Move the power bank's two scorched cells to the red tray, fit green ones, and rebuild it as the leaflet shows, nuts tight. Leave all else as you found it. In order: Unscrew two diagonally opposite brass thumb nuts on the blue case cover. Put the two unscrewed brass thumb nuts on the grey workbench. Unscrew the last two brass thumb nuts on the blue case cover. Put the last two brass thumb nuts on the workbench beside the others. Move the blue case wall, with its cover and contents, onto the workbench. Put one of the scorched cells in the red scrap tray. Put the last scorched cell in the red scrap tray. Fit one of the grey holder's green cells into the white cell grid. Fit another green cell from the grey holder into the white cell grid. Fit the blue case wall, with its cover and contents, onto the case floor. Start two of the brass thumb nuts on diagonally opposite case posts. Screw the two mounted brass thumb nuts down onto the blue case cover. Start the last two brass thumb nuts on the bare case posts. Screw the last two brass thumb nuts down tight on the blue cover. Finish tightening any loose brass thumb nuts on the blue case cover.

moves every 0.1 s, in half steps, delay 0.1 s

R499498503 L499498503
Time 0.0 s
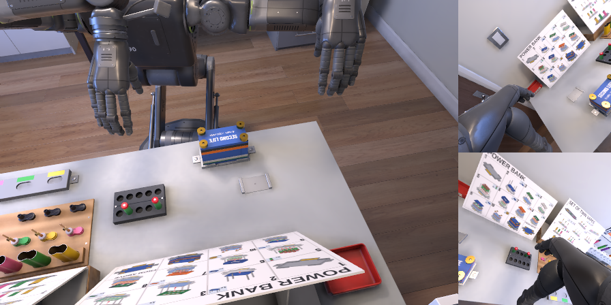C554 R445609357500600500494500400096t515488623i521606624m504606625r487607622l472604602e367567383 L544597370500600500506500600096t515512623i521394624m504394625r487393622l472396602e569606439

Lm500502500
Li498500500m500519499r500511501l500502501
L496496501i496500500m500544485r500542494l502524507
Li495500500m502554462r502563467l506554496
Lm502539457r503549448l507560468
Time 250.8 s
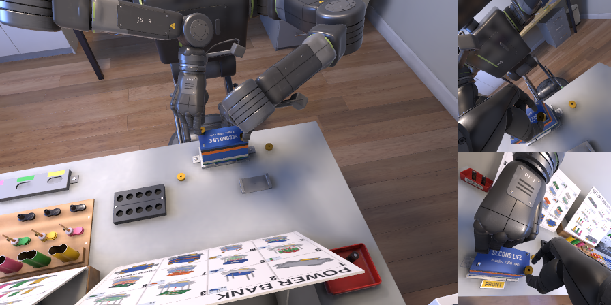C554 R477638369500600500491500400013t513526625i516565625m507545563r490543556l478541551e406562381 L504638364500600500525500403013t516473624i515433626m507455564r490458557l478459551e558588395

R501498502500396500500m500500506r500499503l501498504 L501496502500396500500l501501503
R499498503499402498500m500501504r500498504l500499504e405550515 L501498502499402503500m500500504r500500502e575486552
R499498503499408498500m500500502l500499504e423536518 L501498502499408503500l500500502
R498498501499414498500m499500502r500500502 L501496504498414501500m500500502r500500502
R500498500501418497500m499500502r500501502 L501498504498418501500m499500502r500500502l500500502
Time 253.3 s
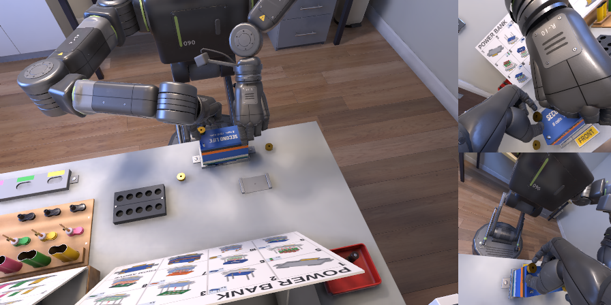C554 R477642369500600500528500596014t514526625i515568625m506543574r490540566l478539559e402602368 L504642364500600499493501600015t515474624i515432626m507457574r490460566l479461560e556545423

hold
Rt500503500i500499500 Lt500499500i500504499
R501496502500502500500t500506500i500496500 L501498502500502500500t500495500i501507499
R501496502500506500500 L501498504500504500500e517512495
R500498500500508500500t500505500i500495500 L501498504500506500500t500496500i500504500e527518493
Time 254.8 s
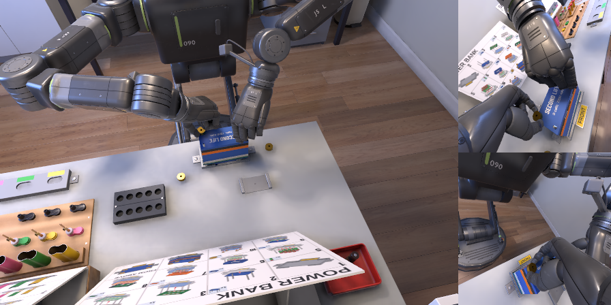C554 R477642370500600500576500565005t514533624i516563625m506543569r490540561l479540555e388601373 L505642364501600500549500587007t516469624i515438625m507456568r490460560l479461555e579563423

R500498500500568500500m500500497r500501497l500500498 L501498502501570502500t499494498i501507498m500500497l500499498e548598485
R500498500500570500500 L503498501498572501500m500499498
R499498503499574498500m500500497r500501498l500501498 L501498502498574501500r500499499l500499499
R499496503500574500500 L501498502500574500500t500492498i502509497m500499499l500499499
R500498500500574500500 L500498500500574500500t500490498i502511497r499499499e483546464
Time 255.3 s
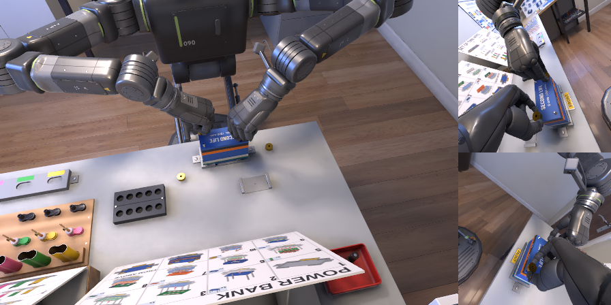C554 R477642370500600500600500506005t515533624i516563625m506543565r490541558l479540552e377595379 L505642364500600500592500540008t516469624i515438625m507455564r490459557l478459552e589584419

R500498500500574500500m500501499r500501499l500501499 L500498500500576500500t500495499i501507498r499499499
R500498500500574500500 L499498503498576501500t499495499r500498500
R500498500500574500500 L499500503498574501500r500499500e459520456
R500498500500576500500t503517494m500501500r499501499 L500498500500574500500t499494498i501508498
R500498500500576500500e547466483 L500498500499574498500i501506498
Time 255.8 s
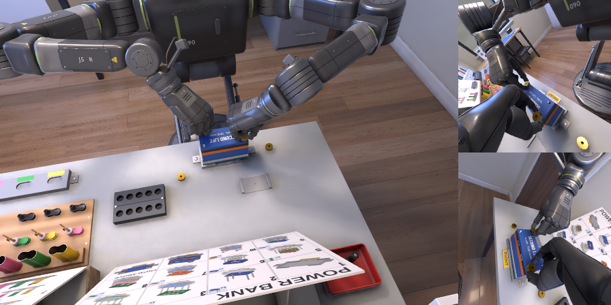C554 R477642370500600500583500444005t515533624i516563625m506544563r490542556l478541551e378586380 L505642365499600500597501475008t515470624i516438625m507455563r490457556l478459551e582594409

R500498500500574500500 L498500501499574498500
R501498502500574500500 L499498503500574500500t499492498i501508498
R501498502500576500500 L499498503500574500500t500490497i502509497e437500461
R500498500500576500500e582470484 L498498501499574498500t500488497i502511497e438486469
R498498501501576502500 L498498501499574498500t500487496i502512496
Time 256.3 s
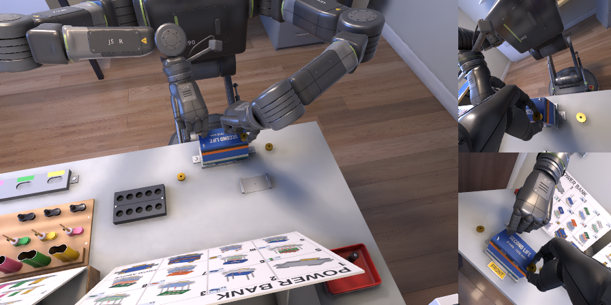C554 R477642370501600500529500404006t515532624i516562625m506545563r490543556l478542551e393579376 L505642364499600501560501420008t515470624i516439625m507455563r490457556l478459551e568596398

R499498503501574502500 L499498503499574498500t500485495i502514495e444492477
R501498502501574502500e578484495 L499498503497574499500t500484495e445482481
R501498502501566502500e567472505 L498498501497566499500t500485495e450468488
R499498503500554500500e551470510 L498498501499552498500e458464493
R499498503500536500500 L501498502499534498500
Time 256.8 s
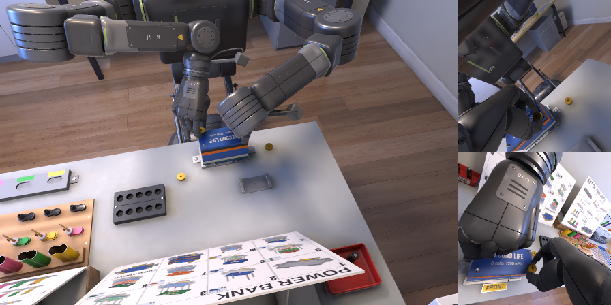C554 R477642369500600500465500406006t515532624i516562625m506545563r490543556l478542551e413573374 L505642364499600501499501400007t516469624i516439625m507455563r490457556l478459551e554592393

hold
L498498501497504499500t500488497i502512496r500499499
Lt499493498i501507498m500500499
Lt499495499i500506499
Lm499500500
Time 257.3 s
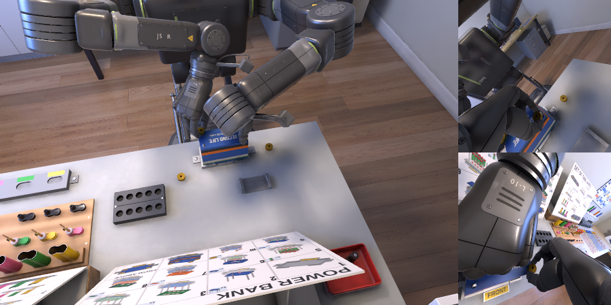C554 R477642370500600499451499413006t515532624i516562625m506545563r490543556l478542551e417571375 L505642364500600500484500401008t516469624i516439625m507455563r490457556l478459551e551589393

hold
Lt499493498i501507497m500500501
Lt499491498i501509497
Rt505518494i502486495 Lt499493498i501507498
Lt499494498i501506498
Lr500501501
Rt503514496i501489497 Lt500496499i501505499
R500496500t501505499i500496499 Lt500499500i500502500r500499500
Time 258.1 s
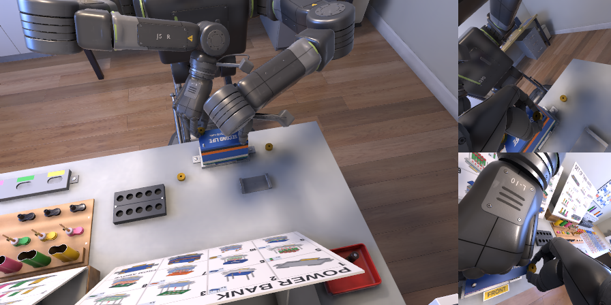C554 R477642370500600500451500413006t516532624i516562625m506545563r490543556l478542551e417571375 L505642364500600500484500401008t515470624i516438625m507455563r490457556l478459551e551589393

R500494500t500499500i500501500 L498496501t500501500i500499500r500499499
R500488500500496500500t500499500i500501500 L498490501500494500500t500501500
R498482501500486500500t500499500i500502500 L499482503500484500500t500502500i500498500e503490503
R499482503500460500500t500499500i500502500 L501480502500462500500t500503500i500498500e516486509
R499484503500436500500t500497500i500503500 L501484502500436500500i500498500e536494514
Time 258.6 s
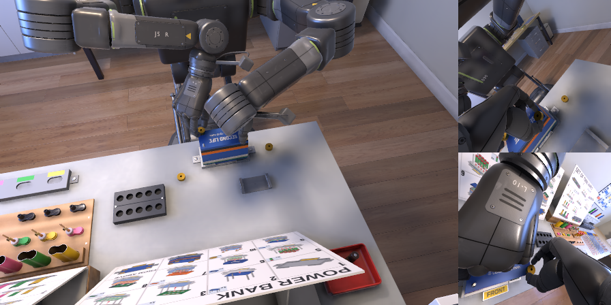C554 R477640369500600500455500411010t515529625i516564625m506545563r490543556l478542551e415570375 L504640364500600500489500401011t516471624i516436625m507455563r490457556l478459551e551588393

R499488503500414500500t500496500m500499505r500499504l500499504 L501488502500414500500i500498500m500499503r500500503l500501504e556496523
R501492502500402500500i499502500m500500506r500499503l500499503 L501490502500402500500i500498500m500502507r500502506l500501503e568492531
R499496503500396500500m500500506r500498506l501498506 L501494502500396500500m500503506r500504505l501502506e578494540
R499496503499394498500m500500502r500499504l501500503 L501498502500394500500m500500503r500502505e583488551
R499498503499400498500m500500502l500501503 L501498502500400500500m500500502r500499503l501501504
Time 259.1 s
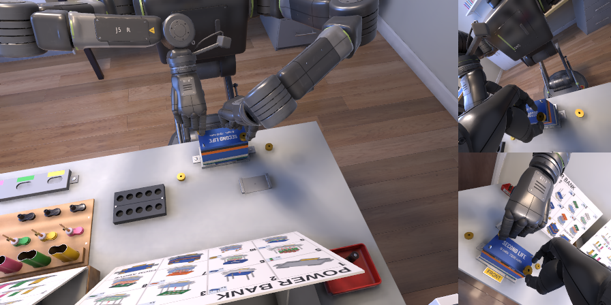C554 R477638369499600500529500404015t515526625i515567625m506545569r490541560l478540555e393574378 L504638364501600500560500420014t516473624i516433625m507457569r490459561l478460555e566586400

R499498503499404498500m500500502r500500502l500500502e427544521 L501496502499404503500m500500502r500499503l500500502e567478555
R501498502502410499500r500500502 L501496502499410503500m499500502
R501498502502414499500m500500502r500500502 L501498504498414501500m499500502
R501500502501414497500m500500502r500500502l501500501 L501500504498414501500m500500502r500501501e531452555
R500498500501414497500m500500502e499578481 L501498502498414501500m500500502
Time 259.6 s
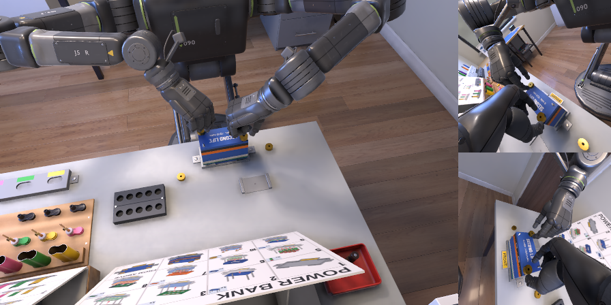C554 R477638370499600500591501459015t515526625i515568625m506544571r490540564l478540558e376585382 L505638364501600501600499493014t515474624i516432625m506457572r490459565l479461559e582580413

R500498500499412498500m500500502l501499501 L499496503498414501500i499500500m500499502
R498500501500410500500 L497498503500412500500e453390545
R501498502500408500500m500499501 L495496504500410500500
R499498503500420500500 L499496503498420501500
R499500503500440500500 L503496501498440501500e399414528
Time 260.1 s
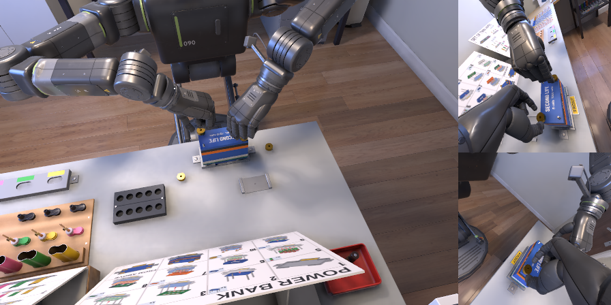C554 R477637369500600500593500537015t515526625i515568625m506544574r490540566l479539560e381599376 L504638364500600501575499567014t515474624i515432625m506456574r490460566l479461559e573554427

R499498503500456500500 L503496501500456500500e445462513
R503498501498462501500 L501498502500462500500e465482503
R503498501498464501500 L501498502500462500500e462482502
R501498502500462500500 L498498501500460500500e470488499
R499502503500450500500 L498500501500448500500e485502489
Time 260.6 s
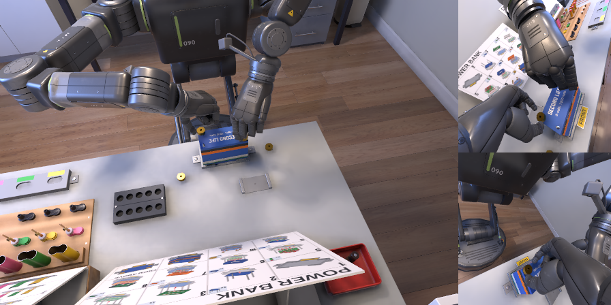C554 R477638369500600500568500573015t515526625i515568625m506543574r490540566l479539560e391602372 L505638364500600500540500592014t515474624i515432625m506456574r490460566l479461559e556540431

R500506500498440501500 L499504503500438500500e498514475
R503510501500448500500e547498488 L501510502498446501500e504520466
R501512502501464502500 L501514502498464501500e504524468
R499514503498480501500 L499516503500480500500e506522472
R499514503498490501500 L499512503502490499500e509518479
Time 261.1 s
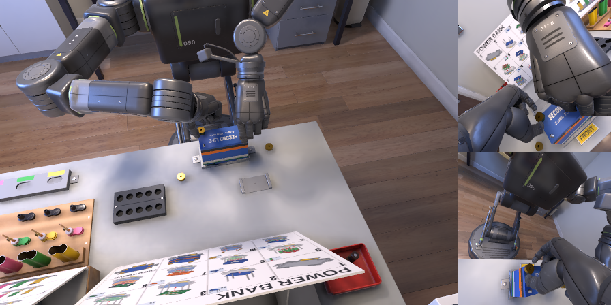C554 R477640369500600500531499595015t515526625i515568625m506543574r490540566l479539560e401603368 L505640364500600500497500600014t515474624i515432625m506456574r490460566l479461559e555543426

L498506501
R501502502
L501498502
hold
hold
hold
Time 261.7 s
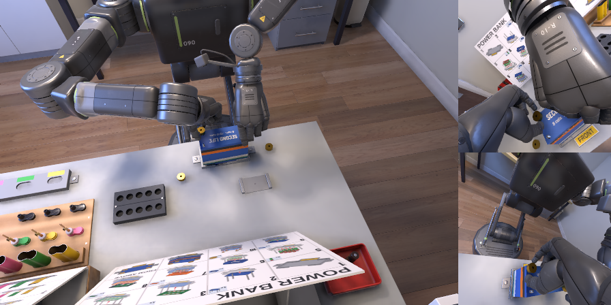C554 R477642369500600500527500596015t515526625i515568625m506543574r490540566l479539560e402604368 L505642364500600500493500600014t515474624i515432625m506456574r490460566l479461559e556545423

R499498503500504500500t500506500i500495500 L501498502498502501500t499496500i500505500e511508496
R499498503500506500500 L501498502498506501500e522514496
R501498502500508500500t500506500i500495500 L499498503500508500500i501505500e524516495
R501498502500508500500t500505500i500500499 L499498503500508500500t500501500i500505500e523518493
R499498503500510500500t500504499i500495499 L499498503500510500500t500499500i500503499e526518494
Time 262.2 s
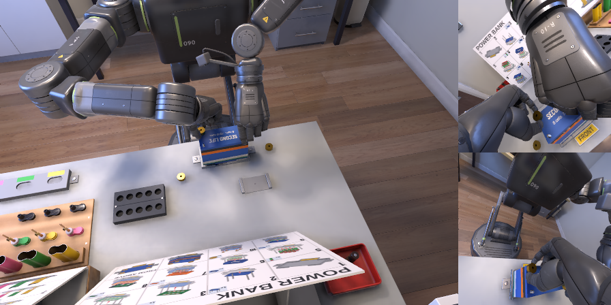C554 R477642370500600500532500595008t515531625i515564626m506543574r490540566l479539560e401604368 L505642364500600500497500600010t515471624i515436626m506456574r490460566l479461559e559547422

R499498503500514500500t501510497i502488497m500500498r500500498l500501498 L501498502500514500500t501491498i501509497m500500498r500500498l500500499e531522496
R501498502500528500500t502516494i503482494m500500497r500500497l500500497 L499500503500528500500t502485496i503514495m500500497r500500497l501500497e550538495
R501498502500542500500t502517494i503482494m500500497r500500497l501500497 L499498503500542500500t501490497i502511496m500500497e572556497
R499498503500556500500t502517494m500500497r500500497l501500497 L499498503500558500500t501489497i502512496m500500497r500500497l501499497e582568501
R498498501500568500500m500500497r500500497 L501498502500568500500m500500497r500500497
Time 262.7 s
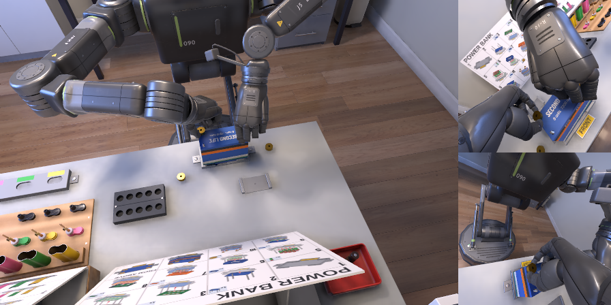C554 R477642370500600500554500584005t515532624i516562625m506543571r490540563l479539557e396604370 L505642364500600500522500598007t515469624i516438625m506456571r490460563l479461556e571556421

R498498501499570498500m500500497l500500498 L501498502498570501500m500500497l500500498
R499496503499568498500m500500497r500501497l500500498e447486523 L499498503498568501500t500487496i502514495m500500497r500500497l500500498e548562502
R501498502500568500500 L499498503501568502500t500486496i502516495m500500497l500500498e552590490
R500498500500570500500m500500497r500501497l500501498 L501498502501570502500m500500497r500499497l500499498
R500496500499572498500 L501498502500574500500t501485496m500500497l500499498
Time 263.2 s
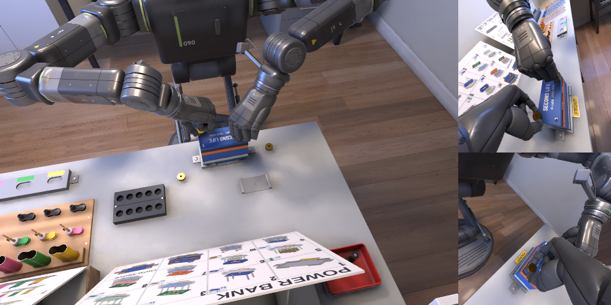C554 R477642370499600500593500536005t514532624i516562625m507543567r490541558l479540553e382601375 L505642364500600500575500566007t515469624i515439625m506456567r491460559l479460553e586573422

R499498503499574498500 L501498502497574499500m500500497r499499498
R499498503500574500500m500501498r500501499l500501499 L501498502498574501500
R501496502500574500500e494462511 L501498502500574500500
R500496500500574500500 L501498502500576500500t500486495i503517494m500499499r500498499l500499499
R498498501500574500500t503518494m500501499r499501499l500501499 L499498503500576500500
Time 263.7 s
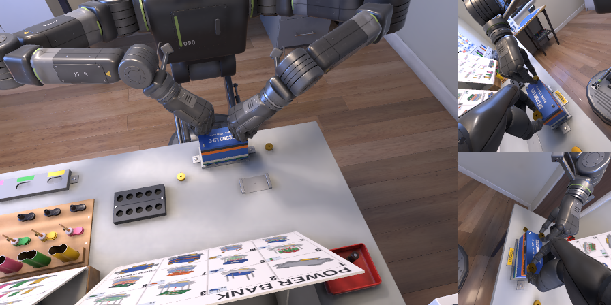C554 R477642370500600500596500471006t515532624i516562625m507544563r490542557l478541551e375593380 L505642364500600500600500506006t516468624i515438625m506456563r490459557l478459551e587589415

R500498500500576500500 L499498503500576500500e456520455
R501496502500574500500 L501498502499574498500
R501496502500574500500 L501498502499574498500
R501498502500576500500e563470479 L501498502500574500500e441508455
R501498502500576500500 L501498502500574500500
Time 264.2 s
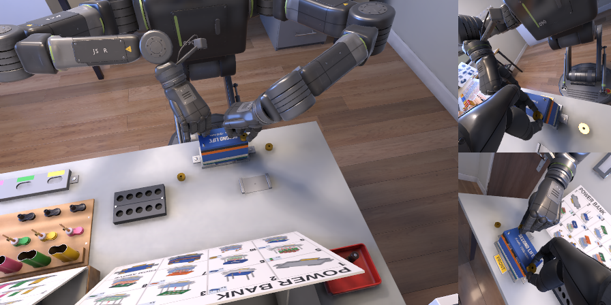C554 R477642370500600500557500418006t515532624i516562625m507545563r489543556l478542551e383587378 L504642364500600500581500442007t515468624i515438625m506455562r490457556l478458551e576596404

R501498502500574500500 L501498502499574498500e438494464
R500496500500574500500 L501498502499574498500
R500498500501574502500e581476487 L501498502499574498500e439490473
R501498502501574502500 L501498502499572498500
R501498502501574502500e578468501 L501498502499572498500e446478483
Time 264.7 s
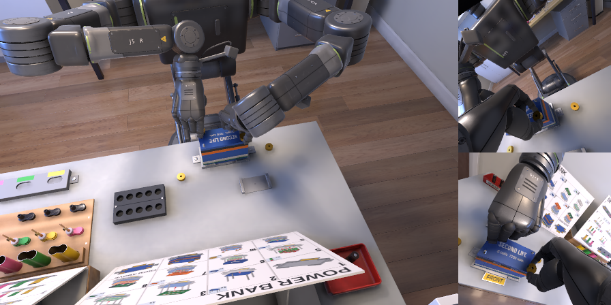C554 R477642369501600500493500400007t515532624i516561625m507545562r489543556l478542551e402580373 L505642364500600500527500404007t515468624i515438625m506455562r490457556l478458551e561595395

R501498502501564502500e565456511 L501498502500564500500e452468489
R499496503498550501500e550454517 L501496502500550500500e464466495
R499498503500530500500 L501498502500530500500
Re509488505
hold
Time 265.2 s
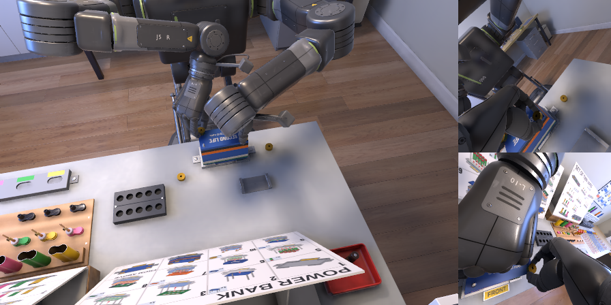C554 R477642370500600500451500413007t515532624i516562625m507545562r489543556l478542551e416571375 L505642364499600501484500401007t515468624i515438625m506455562r490457556l478458551e551589393

Rt504518494
Rt504516495i502486495 Lt500487496i502515495
Rt502507498i501494498 L501496502t500494498i501507498
R500496500t499500500i500501500 Lt500501500i500499500
R500490500500496500500t499499500 L501490502497496499500t500501500
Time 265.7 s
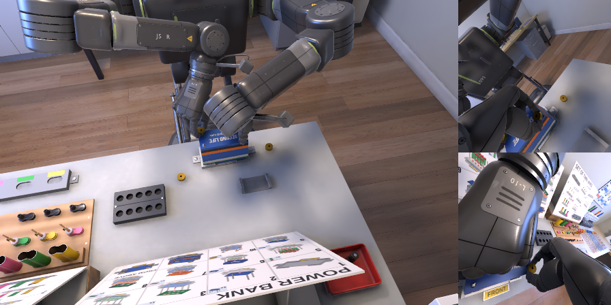C554 R477642370500600500451500413008t515531624i516562625m507545562r489543556l478542551e417570375 L505642364500600501484500401008t515469624i515438625m506455562r490457556l478458551e551589393

R501482502498490501500t500499500i500502500 L499484503497490499500t500501500i500498500
R499480503498470501500t500499499i500502500 L499480503500468500500t500502500i500498500e511486506
R499482503500444500500t500497499i500504500 L499482503501442502500t500503500i500497500e528490510
R499488503502420499500m500499505r500498503l500499501 L501486502500420500500i500497500m500500502r500501502l500501501e548496517
R501490502500404500500t500498500i499502500m500499506r500498506l501497503 L499490503500406500500m500503505r500502506l501502505e565498528
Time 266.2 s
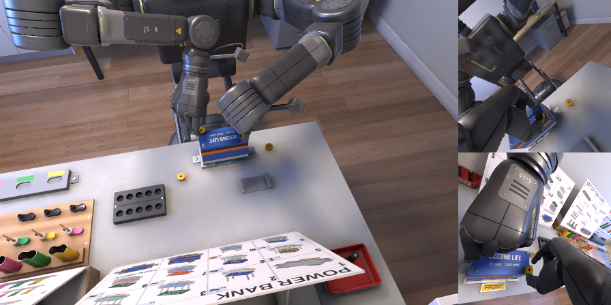C554 R477638369500600500479500402013t515527624i516566625m507545563r489542556l478542551e411569376 L505639364500600500514500401013t514472624i515434625m506455563r490457556l478458551e554587394

R499494503499396498500i499501500m500500506r500499505l500499504 L501494502500398500500t501501500m500501506r500501505l500502504e575494537
R499496503499394498500m500500503l501499503 L501496502499394503500m500501507r500501503l501501506
R499498503500398500500m500500502r500500502 L501498502499398503500r500500502e579488552
R501498502500404500500m499500502l501498503 L501496502499404503500m500499503r500500502l501500504
R501498502501410497500r500500502e441538519 L501498502501410502500m500500502r500500502l500500502e557470555
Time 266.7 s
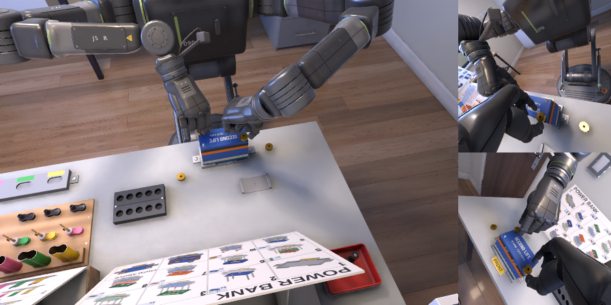C554 R477638370499600500565501424015t515526624i515568625m507544570r490541562l478540555e385578380 L505638364501600500587499451014t515473624i515432625m507457571r490459562l479461558e573585404

R500498500501412497500m500500502r500500502 L499498503499412503500m500500502r500500502
R500498500501416497500m500500502r500500502l501500502 L499498503498416501500r500500502
R501500502501416497500m500500502r500500502e494570485 L501500502500416500500m500500502r500500502e518446551
R501498502500412500500m500500502e510588472 L501498502500412500500
R498500501500412500500l500501501 L499498503498412501500r500501501
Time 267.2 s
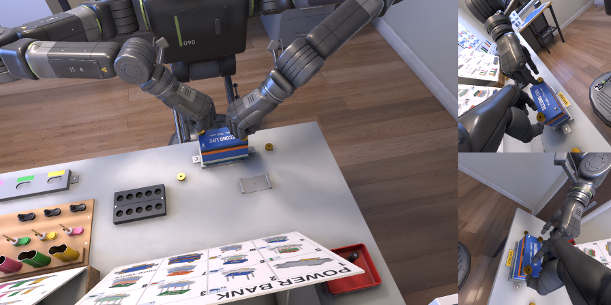C554 R477638370500600500600500492015t515526624i515568625m506544573r490541565l479538559e376590381 L505638364500600501596500528014t515473624i515432625m507457574r490459565l479461559e583574418

R499498503500410500500 L495496504498412501500e417364546
R499498503500414500500m500500501 L497496503500416500500
R499498503499432498500 L501494502500434500500e384392534
R498500501499452498500 L501498502500452500500e435452515
R502498499500462500500 L501500502500460500500e462478507
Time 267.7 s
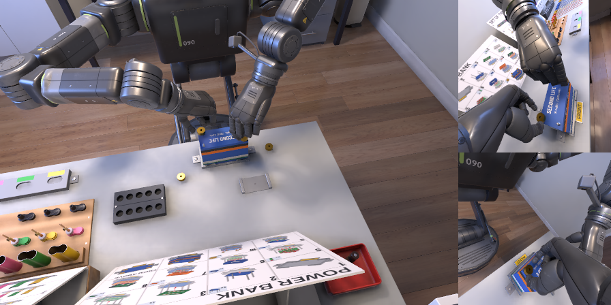C554 R476638370501600500581499559015t515526624i515568625m506544574r490541566l479539559e385602374 L504638364500600500557500582014t515473624i515432625m507457575r490460566l479461559e563544430

R504498500501464502500 L503498501500462500500e463480504
R501498504501462502500 L501498502500462500500e468486502
R499498503498454501500 L498498501498452501500e484498491
R499504503498442501500e552498485 L499504503500440500500e497514475
R503508501500444500500e549494487 L500506500500442500500e504520468
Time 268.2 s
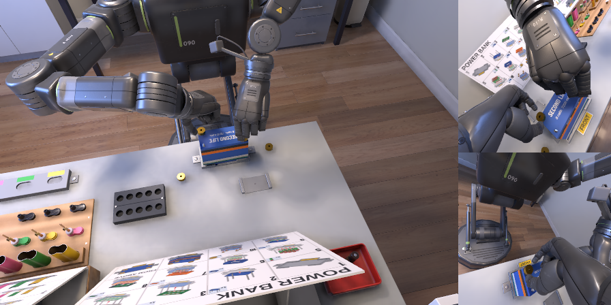C554 R477638370500600500553500585015t515526624i515568625m506544574r490541566l479539559e394604370 L505638364500600500521500598014t515473624i515432625m507457575r490460566l479461559e555540431

R503514501500460500500e536498492 L500512500500458500500e506524465
R501516502498478501500 L499514503498476501500e506522472
R499514503498488501500 L499514503e508520477
R499508503 L499510503500496500500e507514484
R499502503500498500500 Le503508492
